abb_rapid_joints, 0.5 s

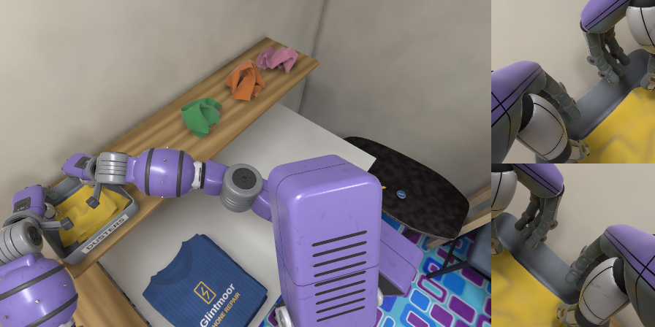R joints 123 -11 -79 32 59 -51 32, 735 131 1187, 34 11 -93, 89 29 36, 26, tips 15 26 124, 21 67 125, 4 67 125, -13 67 122. L joints 107 35 -49 64 63 -61 2, 734 224 1186, 35 -10 -93, -89 29 -36, 26, tips 15 -26 125, 21 -67 125, 4 -68 125, -12 -67 122. Torso joints 450. Base. Camera 151 113 1826, 36 -42 -83, -76 -65 0
T_ROB_R: MoveAbsJ [123.3,-10.7,-79.2,32.0,59.4,-50.6,32.2], vmax, fine, tool0;
T_ROB_R: g_MoveTo 26.1;
T_ROB_R: Set_thumb [15.0,26.1,124.2];
T_ROB_R: Set_index [21.0,67.2,125.2];
T_ROB_R: Set_middle [4.0,67.3,125.0];
T_ROB_R: Set_ring [-12.9,67.4,121.9];
T_ROB_L: MoveAbsJ [106.6,34.8,-48.8,63.7,63.2,-61.3,1.9], vmax, fine, tool0;
T_ROB_L: g_MoveTo 26.4;
T_ROB_L: Set_thumb [14.9,-26.1,124.8];
T_ROB_L: Set_index [21.1,-67.3,125.4];
T_ROB_L: Set_middle [3.8,-67.6,125.2];
T_ROB_L: Set_ring [-12.1,-67.4,122.0];
Set_torso [449.5];
Set_base [0.0,0.0,0.0];

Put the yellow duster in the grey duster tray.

T_ROB_R: MoveAbsJ [125.1,-12.9,-77.4,27.4,61.1,-51.1,28.6], vmax, fine, tool0;
T_ROB_R: g_MoveTo 26.5;
T_ROB_R: Set_thumb [15.2,26.1,124.0];
T_ROB_R: Set_index [21.0,67.9,124.7];
T_ROB_R: Set_middle [4.0,67.2,125.1];
T_ROB_R: Set_ring [-12.8,67.1,121.8];
T_ROB_L: MoveAbsJ [108.8,33.9,-48.4,61.9,63.5,-62.9,1.1], vmax, fine, tool0;
T_ROB_L: Set_thumb [14.9,-26.2,124.8];
T_ROB_L: Set_index [21.3,-67.9,125.6];
T_ROB_L: Set_middle [3.7,-67.5,125.8];
T_ROB_L: Set_ring [-12.1,-67.5,121.9];
Set_base [-0.1,-0.2,0.0];
